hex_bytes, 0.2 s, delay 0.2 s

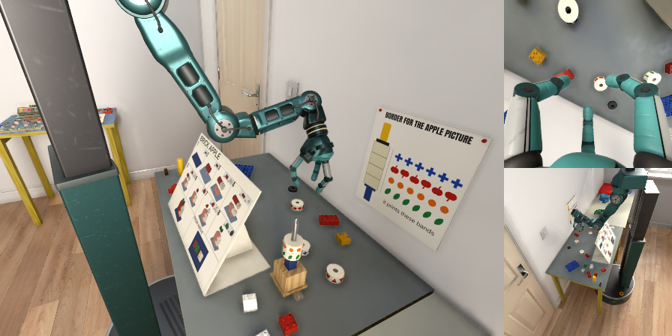R 195 406 681, -5 100 0, -50 -3 86, 64, tips 0 -40 152, 34 20 152, -35 20 152. Base. Camera 1304, 1 47 88, 100 -2 0

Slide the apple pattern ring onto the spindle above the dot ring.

78A94E9E08207D081391C800800800800800800800800800800800800
